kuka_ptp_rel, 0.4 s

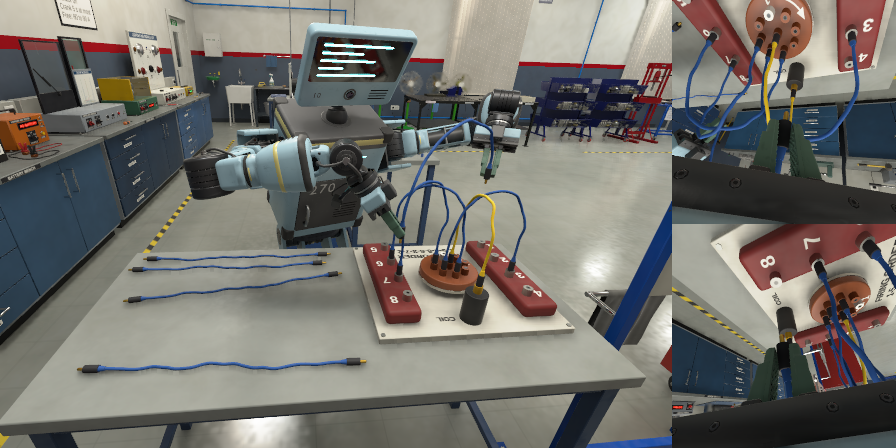R joints 122 37 -84 101 95 -62 6, 552 -54 256, 31 53 -79, -87 50 -1, 14. L joints 137 65 -86 107 111 -73 -3, 503 256 347, 40 -48 -78, 76 65 -1, 14. Torso joints 439. Base. Camera 1113 -491 604, -81 40 -44, 43 90 3

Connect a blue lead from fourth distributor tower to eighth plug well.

R: PTP_REL {A1 -5.03, A2 -1.04, A3 -4.13, A4 0.76, A5 -6.20, A6 6.16, A7 1.53}
R: GRIP(0.2)
L: PTP_REL {A1 -8.05, A2 2.26, A3 -9.87, A4 6.72, A5 -9.98, A6 15.42, A7 0.90}
L: GRIP(0.4)
